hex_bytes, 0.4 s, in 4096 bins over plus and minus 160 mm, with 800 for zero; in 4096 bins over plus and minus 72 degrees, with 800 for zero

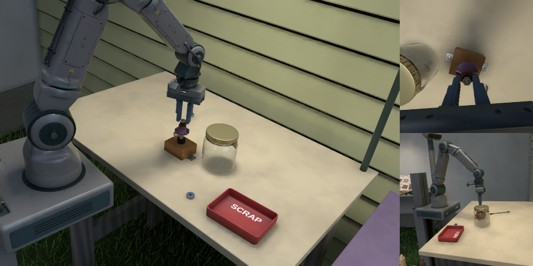R 14 631 1119, 0 100 1, -94 0 34, 22. Base. Camera 763, 6 52 85, 99 -11 0

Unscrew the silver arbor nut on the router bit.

8007FF8007F9804D53CD8800800800
